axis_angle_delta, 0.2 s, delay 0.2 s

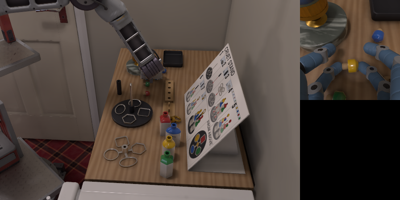R 379 666 33, -52 57 -64, 74 67 0, 42, tips 18 -29 147, 18 29 147, -18 20 151, -18 -20 151. Base. Camera 1194 -200 827, -54 56 -62, 72 69 0

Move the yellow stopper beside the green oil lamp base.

position: 0.0 0.0 0.0; index: 0.0 0.0 0.0; middle: 0.0 1.6 -0.1; ring: 0.0 -1.6 -0.1
